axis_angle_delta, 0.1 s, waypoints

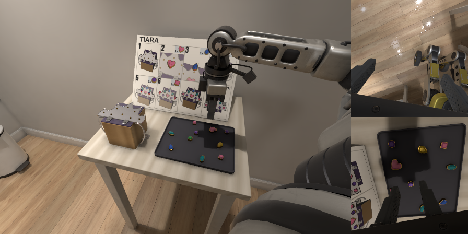R 359 -401 874, 0 1 -100, -69 73 1, 33. L 259 362 1090, 0 0 -100, 0 -100 0, 110. Base. Head -39 39. Camera 106 -54 1189, 60 -49 -63, -63 -78 0

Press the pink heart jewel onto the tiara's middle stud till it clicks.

right position: 0.1 -2.7 -4.9; rotation: -0.03 -0.03 -1.00 11.9
left position: 0.0 0.0 0.0; rotation: 0.84 0.52 0.15 0.1
base: 0.0 0.0 0.0
head: 0.8 0.0
